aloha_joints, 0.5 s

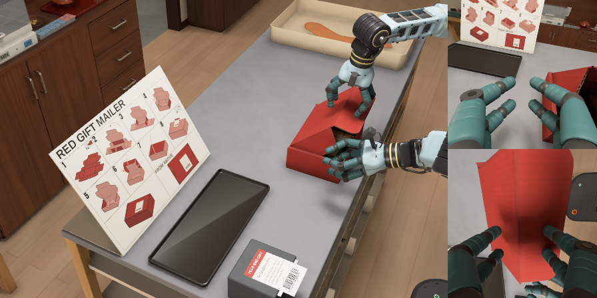R joints 114 3 -102 58 -70 90 53, 553 7 1030, 12 0 -99, -99 -1 -12, 56, tips 19 -36 131, 19 36 131, -19 36 130, -19 -36 131. L joints 131 34 -142 135 -153 75 44, 530 175 970, 91 13 -38, 18 -98 11, 18, tips 19 17 131, 19 -17 131, -19 -17 131, -19 17 131. Torso joints 619. Base. Camera 333 1087 1764, 37 -67 -64, -88 -47 -1
[2.295, 0.599, -2.474, 2.356, -2.665, 1.314, 0.765, 0.16, 0.019, 0.017, 0.131, 0.019, -0.017, 0.131, -0.019, -0.017, 0.131, -0.019, 0.017, 0.131, 1.994, 0.046, -1.776, 1.007, -1.222, 1.576, 0.926, 0.50, 0.019, -0.036, 0.131, 0.019, 0.036, 0.131, -0.019, 0.036, 0.130, -0.019, -0.036, 0.131, 0.619, 0.000, 0.000, 0.000]

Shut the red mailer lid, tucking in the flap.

[2.186, 0.940, -2.202, 1.985, -1.728, 0.756, -0.316, 0.17, 0.019, 0.017, 0.131, 0.019, -0.018, 0.131, -0.019, -0.017, 0.131, -0.019, 0.017, 0.131, 1.992, 0.044, -1.777, 1.001, -1.222, 1.576, 0.922, 0.50, 0.019, -0.036, 0.131, 0.019, 0.036, 0.131, -0.019, 0.036, 0.131, -0.019, -0.036, 0.131, 0.619, 0.000, 0.000, 0.000]
